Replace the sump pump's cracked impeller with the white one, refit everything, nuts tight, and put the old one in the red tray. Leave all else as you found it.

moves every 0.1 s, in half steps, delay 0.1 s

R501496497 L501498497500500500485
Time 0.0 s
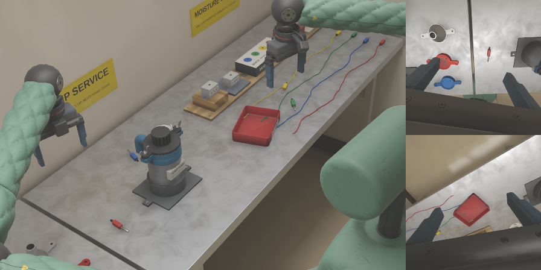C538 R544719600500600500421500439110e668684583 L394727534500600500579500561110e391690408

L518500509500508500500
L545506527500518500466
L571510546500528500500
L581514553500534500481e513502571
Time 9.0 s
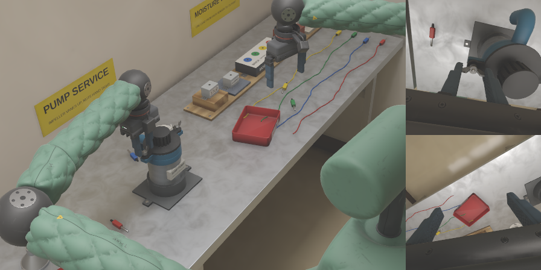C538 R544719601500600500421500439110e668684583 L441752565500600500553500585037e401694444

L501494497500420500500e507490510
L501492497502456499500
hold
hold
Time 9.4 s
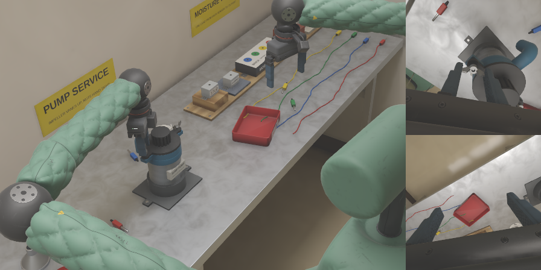C538 R544719601500600500421500439110e668684583 L441751565500600500509500600037e401691444

L501496497
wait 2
R469502494500540500491 L501476497
R439508493500582500481e435476516 L502458492
R421512491500604500500e419466517 L511456473
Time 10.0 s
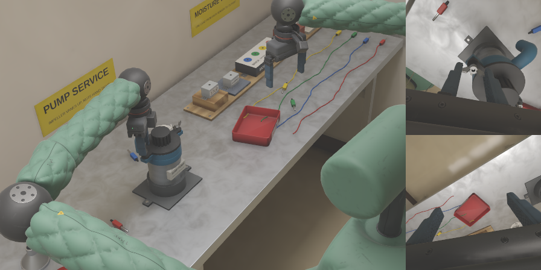C538 R543720601500600500416500446110e667683584 L441749565500600500510500600037e401691444

R420512490500608500487e415466515 L521476449
R418512491500610500500e414466513 L530508435
R418514491503612501490e412466510 L534548430
R415512493503614501500e408466508 L534576430
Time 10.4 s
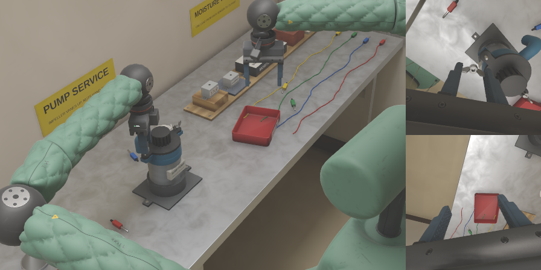C538 R526723599500600499402501519080e652675586 L445745557500600501510499600037e399688438

R418512494501612502490e409468505 L530580435
R418514494501614502500e406468502 L530582438
R417514492501616502489e404468498 L529586441
R418514491501612502500e402470495 L526586446
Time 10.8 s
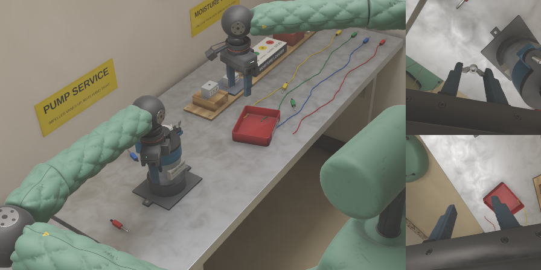C538 R509726599500600500447500585060e635667586 L452762544500600501510499600037e395695431

R418514491500612500497e399472492 L525588448
R418516491500614500500e397474489 L521594456
R419516493501614502500e399476485 L516590467
R418518494501616502500e394478481 L511580478
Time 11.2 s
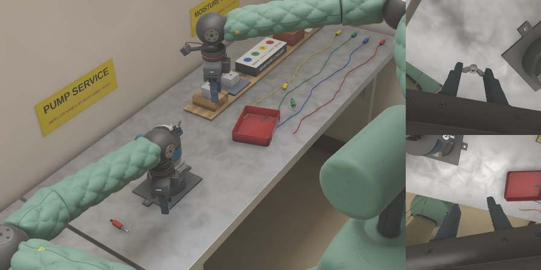C538 R492730597501600500524500597046e617660584 L456781534500600501510499600037e392703427

R419520493501614502500e393482479 L508562487
R422524493501612502500e394486476 L504542495
R428528494501610502500e398494479 L502530496501500502517
R443530496500594500500e420524497 L502514499
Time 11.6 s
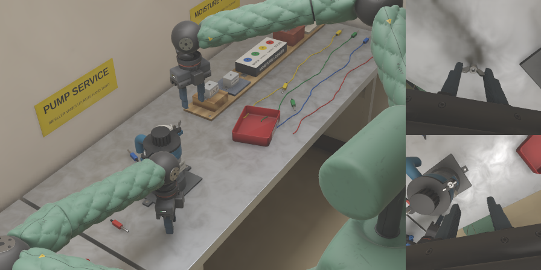C538 R475735596500600500587500549046e598654579 L458795531500600500510500600037e392710427

R463528496500572500500e445534509
R487520499501542502500e468530510 L503486501
R500504500501516502500e478516503 L503468501
R503496498 L503456498
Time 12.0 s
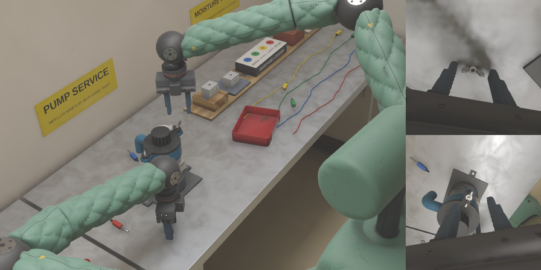C538 R465741596500600500600500498046e589655578 L458797530500600501510499600054e392710427

L503456498
L502470499
Le503496508
hold
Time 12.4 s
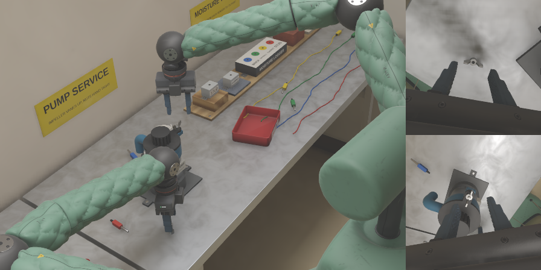C538 R465741596500600500600500498046e588655578 L458789530499600501510499600054e392707426

hold
hold
hold
R504496499 L504498499
R506494498 L506498501
